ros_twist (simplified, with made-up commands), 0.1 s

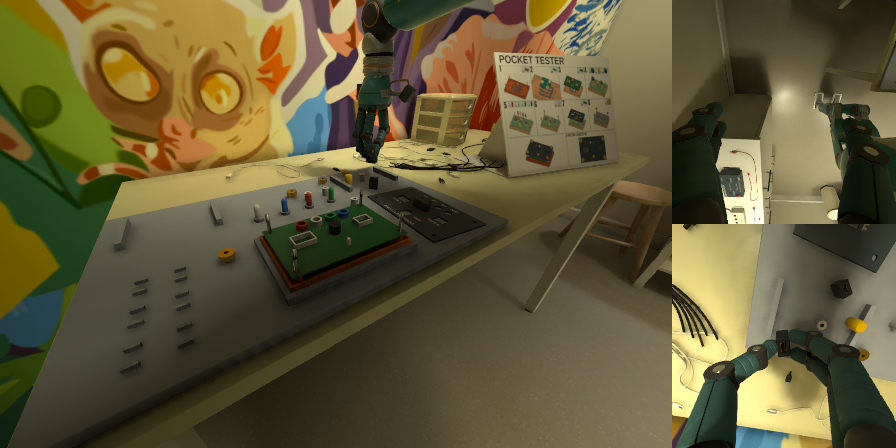R 608 -406 69, -1 -1 -100, -31 95 0, 11, tips 0 -15 145, 12 12 146, -12 14 147. L 338 506 386, 0 0 -100, 0 -100 0, 126, tips 0 75 145, 12 -74 147, -12 -74 147. Base. Head -31 31. Camera 175 -47 206, 73 -44 -51, -52 -86 0

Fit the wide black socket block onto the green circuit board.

right_twist: {linear: {x: -0.020, y: 0.024, z: 0.032}, angular: {x: 0.00, y: 0.00, z: 0.38}}
right_gripper: {position: 0.000}
right_thumb: {thumb_x: 0.000, thumb_y: 0.000, thumb_z: 0.000}
right_index: {index_x: 0.000, index_y: 0.000, index_z: 0.000}
right_middle: {middle_x: 0.000, middle_y: 0.000, middle_z: 0.000}
left_twist: {linear: {x: 0.000, y: 0.000, z: 0.000}, angular: {x: 0.00, y: 0.00, z: 0.00}}
left_gripper: {position: 0.126}
left_thumb: {thumb_x: 0.000, thumb_y: 0.000, thumb_z: 0.000}
left_index: {index_x: 0.000, index_y: 0.000, index_z: 0.000}
left_middle: {middle_x: 0.000, middle_y: 0.000, middle_z: 0.000}
cmd_vel: {linear: {x: 0.000, y: 0.000}, angular: {z: 0.00}}
head: {pan: 0.00, tilt: 0.00}
